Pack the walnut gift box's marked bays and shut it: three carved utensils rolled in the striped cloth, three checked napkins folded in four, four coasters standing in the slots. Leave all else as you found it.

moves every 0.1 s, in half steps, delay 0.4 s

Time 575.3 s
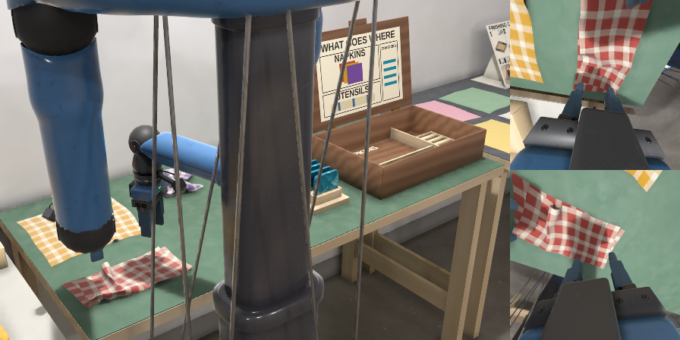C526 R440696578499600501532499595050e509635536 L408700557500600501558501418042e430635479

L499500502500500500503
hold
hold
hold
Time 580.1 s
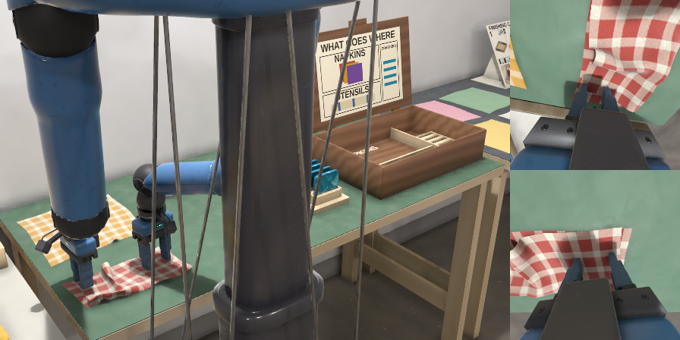C526 R440722580500600500568500573050e503633540 L400720557500600500563500422029e426633487

R501500498 L503508503
L500506500
hold
L497500497500498500500
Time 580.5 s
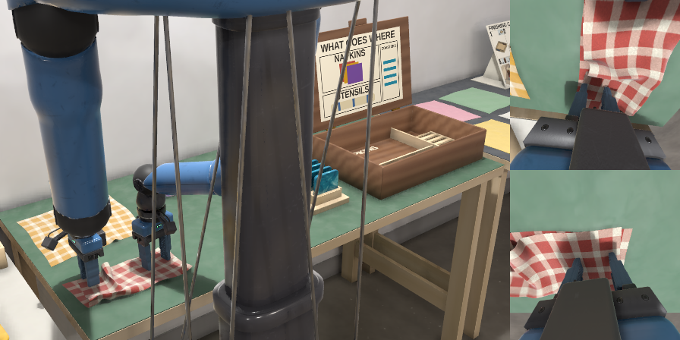C526 R440722581500600500568500573050e502633540 L404720560500600499558500419029e426633489

L495500496500496500497
L492500493
L490500491500496500500
L488500490500494500500
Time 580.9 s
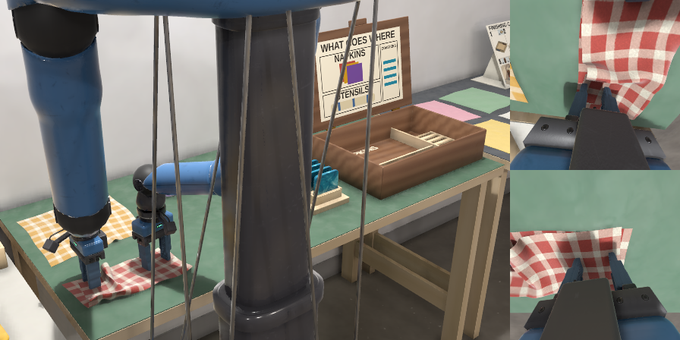C526 R440722580500600500568500573050e503633540 L404722560500600500558500418029e426632490

L488500492500494500500
L488500492500494500500
L488500492
L490500493500496500500
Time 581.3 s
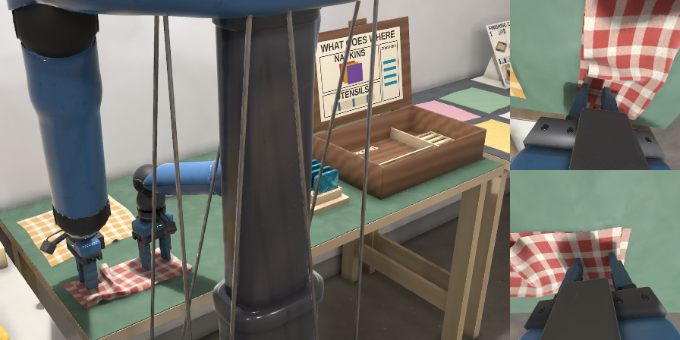C526 R440722580500600500568500573050e503633540 L402722559500600500560500420026e426633489

L494500494500496500503
L497500497500498500503
L499500497500500500503
L500500500500500500503
